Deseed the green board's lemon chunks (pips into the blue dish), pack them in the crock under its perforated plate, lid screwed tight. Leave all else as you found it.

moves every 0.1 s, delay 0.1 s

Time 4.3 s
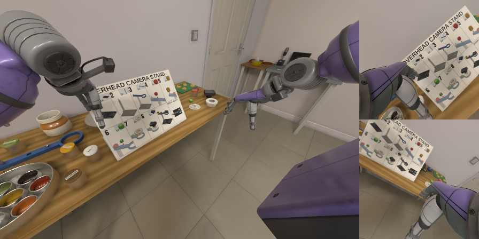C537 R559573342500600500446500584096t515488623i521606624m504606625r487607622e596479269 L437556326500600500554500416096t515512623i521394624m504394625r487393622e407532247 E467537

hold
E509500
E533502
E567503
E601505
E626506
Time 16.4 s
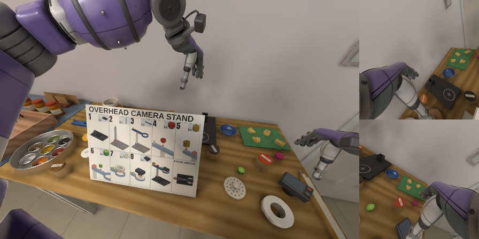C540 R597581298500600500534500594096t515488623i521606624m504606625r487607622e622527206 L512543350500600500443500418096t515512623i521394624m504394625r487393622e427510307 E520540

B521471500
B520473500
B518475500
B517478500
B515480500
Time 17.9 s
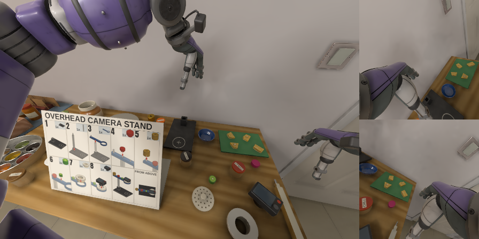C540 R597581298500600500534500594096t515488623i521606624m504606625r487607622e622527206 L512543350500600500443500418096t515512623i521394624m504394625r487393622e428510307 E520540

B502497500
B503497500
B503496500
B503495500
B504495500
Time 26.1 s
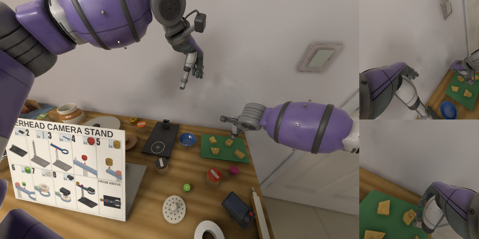C540 R565609346500600500539500592002t517533606i519556607m506543574r491540566e596536263 L512543350500600500443500418096t515512623i521394624m504394625r487393622e428510307 E520540

R500505500t500502500i500502500m500501500r499500500
R501512500t500501501i499503501
R501517499i499505503m500500502r500500501
R501517499
R500516499
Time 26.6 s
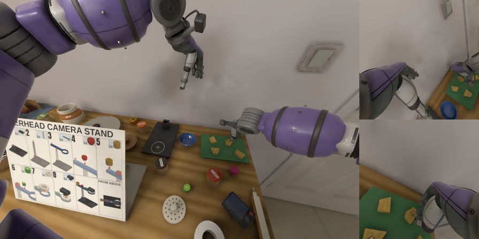C540 R565615345500600500539500592000t518536606i518558608m506544575r490540566e595540263 L512543350500600500443500418096t515512623i521394624m504394625r487393622e427510307 E520540

R500514500
R500511500
R500510500
R500507500
hold
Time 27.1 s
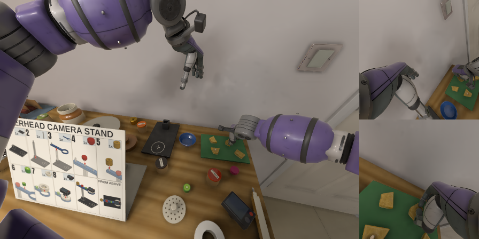C540 R565621345500600500539500592000t518536606i518558608m506543575r490540566e594544263 L512543350500600500443500418096t515512623i521394624m504394625r487393622e427510307 E520540

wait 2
R500501500
hold
R500501500
R500501500
R500502500
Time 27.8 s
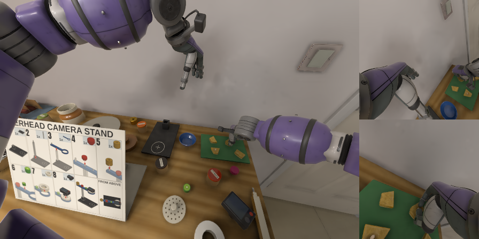C540 R565621345500600500539500592000t518536606i519558608m506543575r490540566e594544263 L512543350500600500443500418096t515512623i521394624m504394625r487393622e428510307 E520540

hold
R500502500
hold
hold
R500500500
hold
R500499500i499501500
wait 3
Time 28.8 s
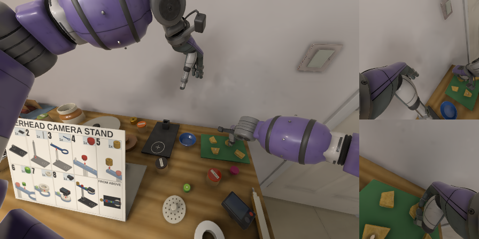C540 R565621345500600500539500592000t518536606i518558608m506543575r490540566e594544263 L512543350500600500443500418096t515512623i521394624m504394625r487393622e427510307 E520540

hold
R501499500t500502500i500497500
Rt500504500i501495500
hold
Ri501495500
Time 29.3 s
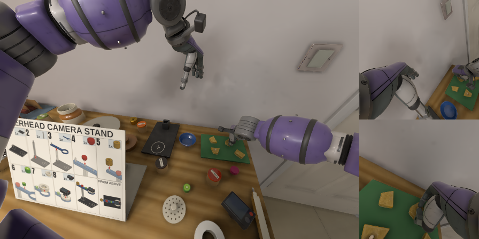C540 R565621345500600500539500592000t518539606i519555608m506543574r490540566e594544263 L512543350500600500443500418096t515512623i521394624m504394625r487393622e427510307 E520540

Rt500503500i500496500
hold
Rt500500499i500499499
Rt501502498i501497498m500500498r500500498
Rt500503498i501496498m500500497r500500497
